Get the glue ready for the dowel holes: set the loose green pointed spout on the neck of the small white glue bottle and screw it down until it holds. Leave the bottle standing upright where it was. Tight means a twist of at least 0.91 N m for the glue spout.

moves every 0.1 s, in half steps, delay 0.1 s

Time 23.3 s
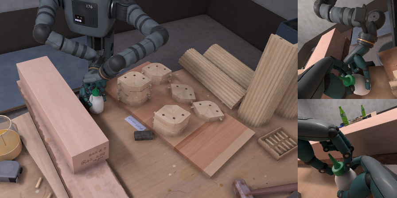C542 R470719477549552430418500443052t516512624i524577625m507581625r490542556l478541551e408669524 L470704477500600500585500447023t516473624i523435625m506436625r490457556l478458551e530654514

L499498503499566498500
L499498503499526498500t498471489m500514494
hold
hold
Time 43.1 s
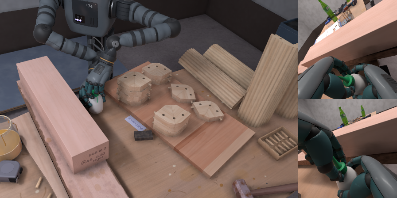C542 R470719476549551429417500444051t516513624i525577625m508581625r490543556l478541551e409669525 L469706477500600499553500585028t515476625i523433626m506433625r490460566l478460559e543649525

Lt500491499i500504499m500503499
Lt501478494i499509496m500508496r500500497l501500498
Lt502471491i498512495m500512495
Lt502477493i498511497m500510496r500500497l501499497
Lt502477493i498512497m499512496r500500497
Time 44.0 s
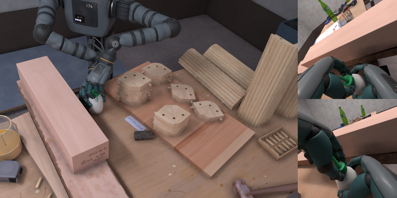C542 R470719476549551429418500443051t516513624i525576625m508580624r490543556l478541551e409669525 L469706477500600499553500585023t515474624i524436625m506435625r490460561l479460555e543649525

Lt503473491i498513495r500499497l500499498
Rt496533492m499485497 Lm500513495l500499498
Lt502472490i498514495l500499498
Lt503471490m499514494r500499499
L500498504i497514495
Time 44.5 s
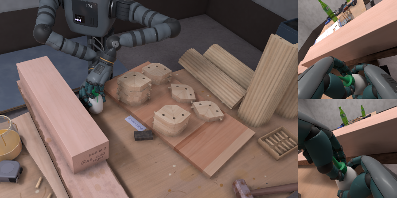C542 R470719476549551429418500443051t516513624i525576625m508580624r490543556l478541551e409669525 L469706477500600499553500585023t515474624i525436625m506435625r490459557l478459551e543649525

L502498508t503470489r499498499
L503500510t503469488i497515494m500515493
L506500510i497516494m500516493
L506500510t503470489
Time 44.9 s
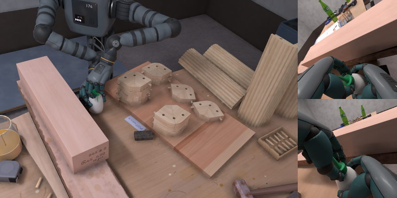C542 R470719476549551429418500443051t516512624i525576625m508580624r490543556l478541551e409669525 L469706478500600499553501585023t516473624i524435625m506434625r490458556l478458551e544650526

L505500513
L504500511502500499500
hold
Rt499534492i496485497
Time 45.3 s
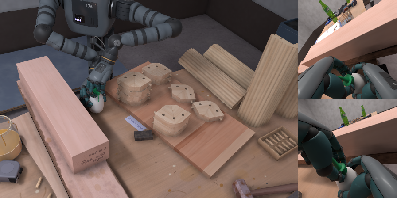C542 R470719477549551429418500443051t515512624i525575625m508580624r490543556l478541551e409669525 L470706479500600499553501585023t516472624i523435625m505434625r490458556l478458551e545650527

hold
hold
L499502503
L497500499t502472489i498518494m500518492
L495500496
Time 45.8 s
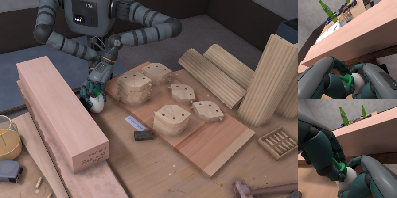C542 R470719477549551429418500443051t516512624i524576625m508580624r490543556l478541551e409669525 L470706479500600499553501584023t516472624i523435625m505434625r490458556l478458551e545650527

L494500494
L494500494
L498498497t501469489i497515495m500516493
L499498498
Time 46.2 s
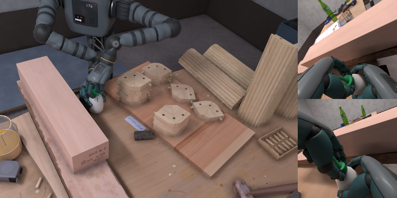C542 R470719477549551429418500443051t517513624i524576625m508580624r490543556l478541551e409670525 L469706478500600500553500585023t516474624i524437625m506436625r490458556l478458551e543650525

R497510502
hold
L499500498500522500500
L500500500500550500500
L502498499500566500500t501467488m499514494
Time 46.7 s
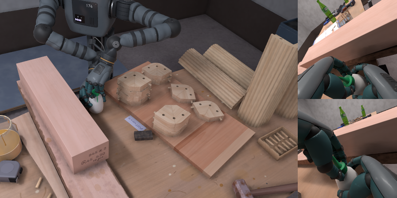C542 R470719477549551429418500443051t517512624i524576625m508580624r490543556l478541551e409670525 L469706478501600500559500581023t516475624i524437625m507436625r490458556l478458551e544650525

L501498497500570500500
L498498497498570501500t495469488i498517494m499512495
L497498499497550502500
L498498501498522501500t488469488m500509496
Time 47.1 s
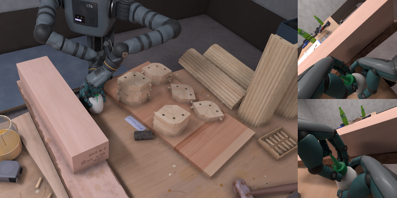C542 R470719476548551429417500444051t518513624i524576625m508580624r490543556l478541551e409670525 L469706477501600501590499543020t526473624i524435625m505440624r490458556l478458551e544651525

Lt485470488
Rt495533493i499484497
L497498502497504499500t483470488m501508496
L497498502497524499500
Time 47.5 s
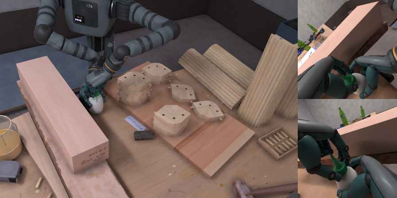C542 R470719476548551428417499444050t518513624i524576625m508580624r490543556l478541551e409670525 L469706477500600500594500535020t527473624i524435626m505440624r490458556l478458551e543652525

L497498499500550500500t482469487
L497498499500548500500t480469487
Rt493533492 L498498501
hold
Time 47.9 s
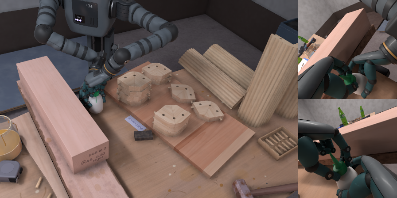C542 R470720476547551428417499445050t519513624i524576625m508580624r490543556l478541551e410670525 L469706476500600500599500512019t528472624i524434626m505440624r490458556l478458551e540653522

L499498503500504500500
L498498501
hold
Rt491532492
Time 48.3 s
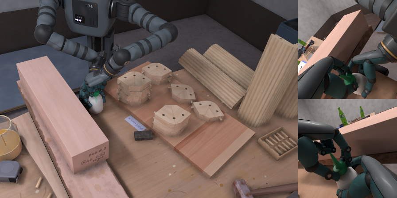C542 R470720476547551428417499445050t519513624i524576625m508580624r490543556l478541551e410670525 L469706477500600500599500510019t528472624i525434626m505440624r490458556l478458551e540653522

L498498501499522498500
L498498501499544498500
L498498501500540500500
L500498500
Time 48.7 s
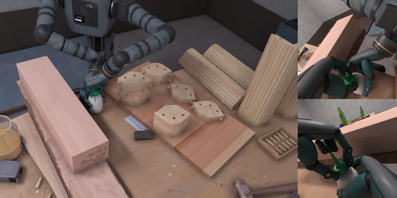C542 R470720476547551428417499445049t519514624i524576625m508580624r490543556l478541551e410670525 L469706477500600500600500493018t529471623i525434626m505440624r490458556l478458551e538654519

L500498500
Rt490532492
L500498500497506499500
L498498501497524499500e479494484
Rt489531492 L497498502499548498500
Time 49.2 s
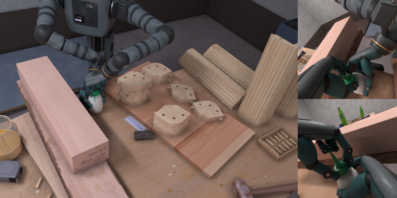C542 R470720476547551428416500445049t519514624i524576625m508580624r490543556l478541551e410670525 L469706477500600500599500489018t530470623i525433626m505440624r490458556l478458551e537655519

L497498502499546498500
hold
Lt476474488m501507496
Rt488531491 L499498503499506498500
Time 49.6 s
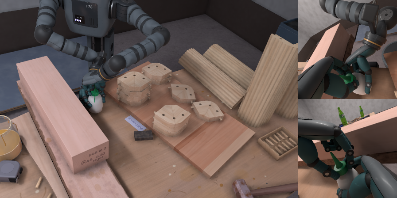C542 R470720476547551428416500445048t519514624i524576625m508580624r490543556l478541551e410670525 L468706477500600500594500466016t533468623i524434626m505441624r490458556l478458551e532654515

L498498501
L498498501499520498500
L497498499500540500500
Rt487531491i499485497 L496498500500538500500
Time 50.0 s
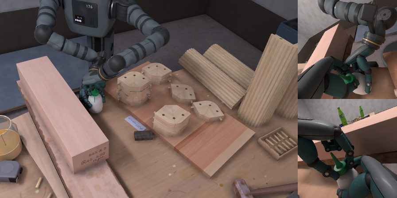C542 R470720476547551428416500445048t519514624i524576625m508580624r490543556l478541551e410670525 L468706477500600499592500462015t534468622i524433626m505441623r490458556l478458551e531655514

hold
Lm501504498
hold
Lt481476491i498519494
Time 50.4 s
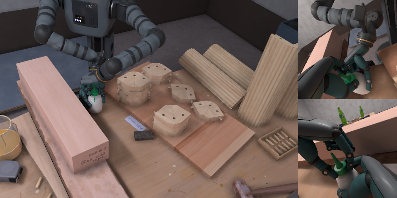C542 R469720476547551428416500445048t518514624i525575625m508580625r490544556l478541551e409670525 L468706477499600500586500448015t533468622i525433626m505442623r490458556l478458551e527655512

L498498501499496498500t493490497i499509498m501502499
L499498503499484498500t500501500i499500500m500499500
L502496503499466498500i499499500m500498500
L502496508501448497500t497502501i500498500m500497501e539488526
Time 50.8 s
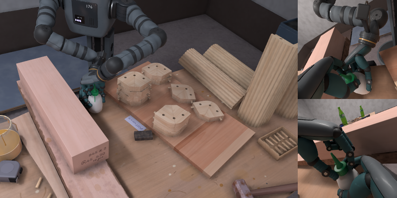C542 R469720476548551428417500445048t517514624i525575625m508580625r490544557l478541551e409670525 L468706477500600499590500457017t537469622i525432626m505443623r490458556l478458551e529655513

L502492511500432500500t497501500i500498500m500497500
L500484512500418500500t498502500i500496500m500496500
R498508504 L502474511500416500500t493510501i499492500m500486501r500500503l501502502
L503466510500420500500t484511501i499495499m501484501r500501504l501502505
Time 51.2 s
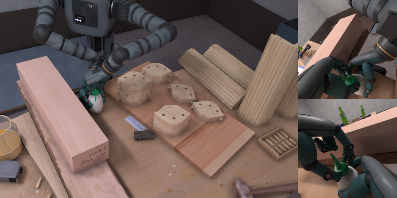C542 R470719476549551429417500444048t516514624i525574625m509580625r490544557l478541551e409670525 L468704478501600499599499510025t533473622i525428626m505437623r490458556l478458551e539652521

L504462511501424502500t486508501m501488501r500502507l500501504
L504456511501430502500t490502501m501497501r500500504l500501503e516474523
L503458510500440500500t495500501r500499503l500500502
L502470508500458500500r500500502
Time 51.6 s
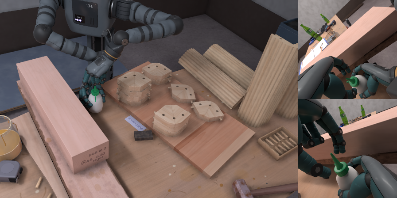C542 R470719476549551429418500443048t516514624i525574625m509580625r490544557l478541551e409670525 L470695480500600499579500561043t518482624i524424625m506424625r490459562l478461556e546648528

L500484504500476500500i500501500r500500502l501500502
L499492503500488500500
Lt499500500r500500501l500500502
L499500503r500501501l500500502
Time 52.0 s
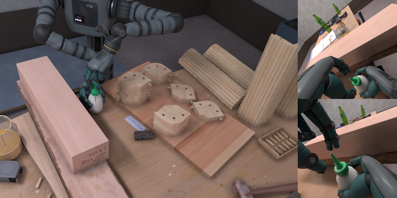C542 R470719476549551429417500443048t516514624i525574625m509580625r490544557l478541551e409670525 L470692480500600499568501573042t516482625i524425625m506425625r490458565l479461558e546645529

Rt491532492i498487498m498485497
Lr500501501
hold
Lt500502500i500497501m500503499
Lt500510501i498487502m499516490
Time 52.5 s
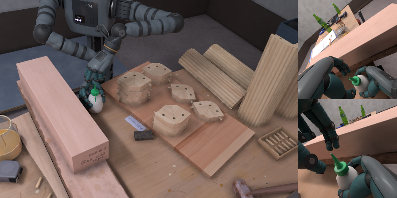C542 R470719476549551429417500443048t516514624i525575626m508580626r490544557l478541551e409670525 L470692480500600499568501573042t515482625i524425625m506425625r490460566l478461560e546646529

Lt500521500i496481501m499527474
Lt501524499i495476498m500525462
Lt500520498i494482497m501515466
Rt492531492i498487497 Li495490497m501505477
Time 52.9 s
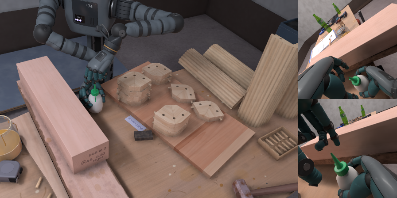C542 R470719476549551429417500443048t516514624i525575626m508580626r490544557l478541551e409670525 L470692480500600499568501573058t515501625i520405627m505451599r490460566l478461560e546646529

Lt500505499
Lm500500494
Li500497499
Lt500497501i500501500
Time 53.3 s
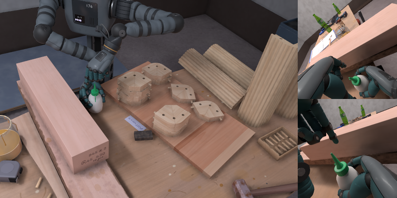C542 R470720476549551429417500443048t516514624i525575626m508580626r490544557l478541551e409670525 L470692480500600499568501573070t515512623i515398625m506456576r490460566l478461560e546646529

L498502501t500492501i500507500
L497504499502500499500t500487501i500512500
L496508500t500487500
L495510499500498500500t500488500i500509500
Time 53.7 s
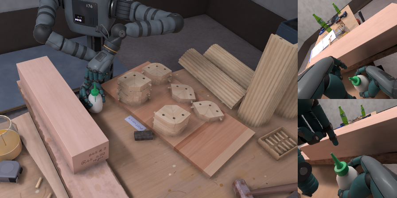C542 R470720476549551429418500443048t516514624i525575626m508580626r490544557l478541551e409670525 L470693480501600499568500573058t515504624i515406626m506456574r490460566l478461560e546646529

L496510498t500488500i500512500
Rt493531493m498484496 L496512498501498502500t500486500i500513500
L496514498501496502500t500488500i500511500
L496514498t500491500i500505500
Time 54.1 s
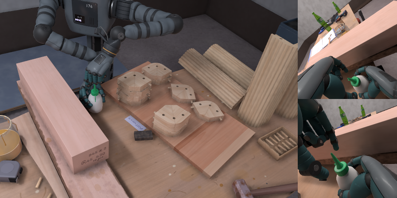C542 R470720476549551429418500443048t516514624i525575625m508580626r490544557l478541551e409670525 L469695479500600500567500574035t515488624i515420625m506456574r490460566l478461560e545646528

L496514498500498500500t500498500i500503500
L496516498t500498500
L495516499500498500500i500505500
L496514500t499500500i500501500
